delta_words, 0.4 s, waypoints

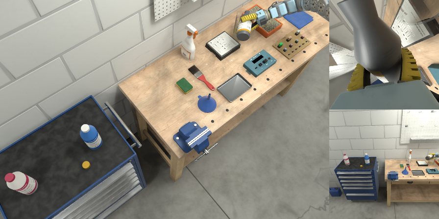R 482 1281 1238, -89 41 -17, 43 90 -6, 73. Base. Camera 1396, -1 89 45, 100 1 0

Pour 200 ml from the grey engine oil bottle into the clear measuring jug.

R left 1 up 2 away 1 tipnear 2 cw 1 close 10 B500500500
